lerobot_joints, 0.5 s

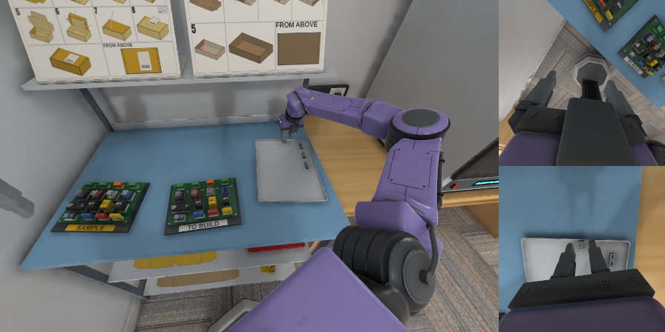R joints 127 72 39 81 72 72 10, 557 -558 53, 28 -16 -95, -39 -92 4, 28. L joints 152 43 54 100 -8 -117 84, 441 210 309, 0 0 -100, 0 -100 0, 94. Torso joints 657. Base. Head -35 48. Camera 115 -46 572, 55 -39 -74, -58 -82 0
{"right_j1.pos": 127.0, "right_j2.pos": 71.5, "right_j3.pos": 39.0, "right_j4.pos": 81.4, "right_j5.pos": 72.1, "right_j6.pos": 72.3, "right_j7.pos": 9.7, "right_grip.pos": 29, "left_j1.pos": 152.4, "left_j2.pos": 43.3, "left_j3.pos": 53.7, "left_j4.pos": 100.5, "left_j5.pos": -8.0, "left_j6.pos": -117.4, "left_j7.pos": 84.3, "left_grip.pos": 100, "t1.pos": 657.1, "forward.pos": 0.0, "left.pos": 0.0, "turn_left.pos": 0.0, "pan.pos": -35.3, "tilt.pos": 47.8}

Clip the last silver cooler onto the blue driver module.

{"right_j1.pos": 121.7, "right_j2.pos": 66.1, "right_j3.pos": 39.9, "right_j4.pos": 73.6, "right_j5.pos": 80.2, "right_j6.pos": 75.5, "right_j7.pos": 3.0, "right_grip.pos": 29, "left_j1.pos": 152.4, "left_j2.pos": 43.3, "left_j3.pos": 53.7, "left_j4.pos": 100.4, "left_j5.pos": -8.0, "left_j6.pos": -117.4, "left_j7.pos": 84.2, "left_grip.pos": 100, "t1.pos": 657.1, "forward.pos": 0.0, "left.pos": 0.2, "turn_left.pos": 0.0, "pan.pos": -35.3, "tilt.pos": 47.8}
